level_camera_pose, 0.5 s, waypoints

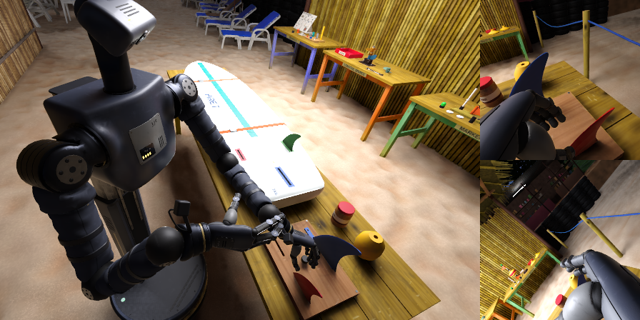R 82 442 355, 53 10 84, 85 1 -53, 96, tips 15 -12 123, 21 106 124, 4 106 125, -13 107 122, -28 104 102. L 284 750 373, 18 88 -45, -97 9 -22, 38, tips 15 -20 125, 21 -73 126, 4 -73 125, -12 -74 122, -28 -75 109. Base. Camera 895, 6 64 77, 100 -9 0
R520611339553510584585501447096t500500500i500500500m500500500r500500500l500500500 L571687343518588455403509478038t500500500i500500500m500500500r500500500l500500500 B500500500

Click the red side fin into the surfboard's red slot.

L574702337518588455403509478021t501488499i500510499m500507500r500510500l501509500
